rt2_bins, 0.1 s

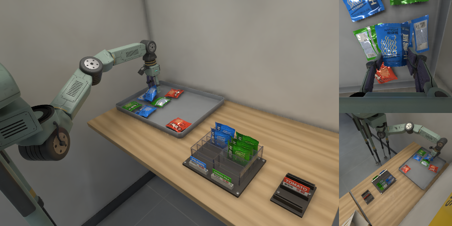R 880 228 892, 0 0 -100, 11 99 0, 57. Base. Camera 156 -702 1438, 56 64 -53, 70 -71 -12

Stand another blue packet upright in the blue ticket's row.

0 128 128 128 128 128 128 134 128 128 128
